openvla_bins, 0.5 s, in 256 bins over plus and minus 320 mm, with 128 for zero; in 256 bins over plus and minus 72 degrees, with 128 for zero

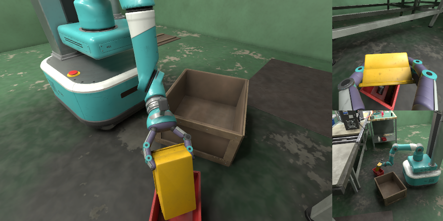R 12 111 368, 24 86 -45, -96 15 -24, 74, tips 0 -46 122, 10 42 123, -10 42 123. Camera 540, 0 -77 -63

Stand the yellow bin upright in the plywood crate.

128 127 114 155 123 138 143 128 128 128 128 128 128 128 128 128
